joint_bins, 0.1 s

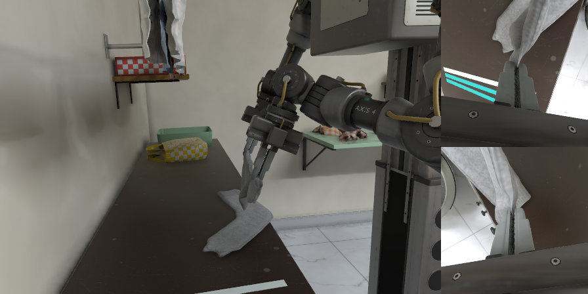R joints 14 33 -68 133 7 -99 -15, 336 -152 961, 41 -1 -91, 89 -18 41, 3. L joints 18 25 -68 125 26 -100 -55, 386 120 961, 39 -1 -92, -90 17 -39, 3. Torso joints 928. Base. Camera 562 751 1162, -15 -97 -20, -99 16 -4

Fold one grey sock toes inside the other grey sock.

128 130 122 132 118 125 145 10 127 130 123 132 123 126 134 8 128 128 128 128
